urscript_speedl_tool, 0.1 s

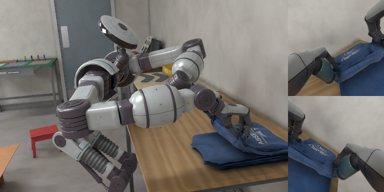R 357 473 1015, 29 96 7, 93 -30 20, 0, tips 22 45 153, 30 65 155, 8 62 155. L 310 477 1219, 28 96 6, -94 29 -20, 0, tips 22 -46 153, 32 -67 155, 3 -60 154. Base. Camera 608, -1 28 96, 100 5 0

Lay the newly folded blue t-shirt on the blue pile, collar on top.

speedl(in_tool([0.003, -0.023, 0.005, 0.00, 0.00, 0.00]), a=5) # right
rq_move(255) # right
set_thumb([0.000, 0.000, 0.000]) # right
set_index([0.000, 0.000, 0.000]) # right
set_middle([0.000, 0.000, 0.000]) # right
speedl(in_tool([-0.003, 0.023, 0.005, 0.00, 0.00, 0.00]), a=5) # left
rq_move(255) # left
set_thumb([0.000, 0.000, 0.000]) # left
set_index([0.000, 0.000, 0.000]) # left
set_middle([0.000, 0.000, 0.000]) # left
set_base([0.000, 0.000, 0.00])
